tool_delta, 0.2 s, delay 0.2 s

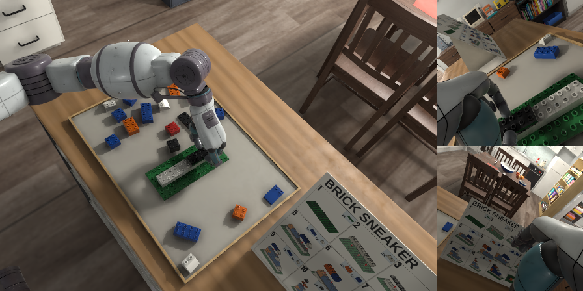R 212 483 -16, 0 100 0, 82 0 57, 119, tips 21 -14 152, 30 130 154, 6 130 155. L 59 809 453, 0 100 0, -61 0 79, 13, tips 24 -34 134, 27 -80 136, 9 -55 80. Base. Camera 848, 10 85 51, 99 -12 0

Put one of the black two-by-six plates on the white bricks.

R500500500t500500500 L500501498500500497487t501491497i501509496m500500500 B500500500
